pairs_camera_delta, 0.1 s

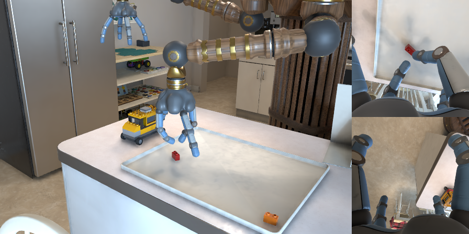R -257 -391 1648, -1 94 35, 37 33 -87, 195, tips 0 -110 179, 109 0 179, 0 109 179, -109 0 179. L 0 75 1095, 0 94 34, 91 -14 39, 13, tips 0 20 176, 143 0 160, 0 -13 174, -143 0 160. Base. Camera 1439, 1 -94 -35

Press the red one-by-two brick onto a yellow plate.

R: position x=+0 y=+0 z=+0 ring ring_x=+0 ring_y=+0 ring_z=+0 | L: position x=+0 y=+2 z=+1 grip=-3 thumb thumb_x=+0 thumb_y=-1 thumb_z=+0 index index_x=-1 index_y=+0 index_z=+1 middle middle_x=+0 middle_y=-2 middle_z=+1 ring ring_x=+2 ring_y=+0 ring_z=+1
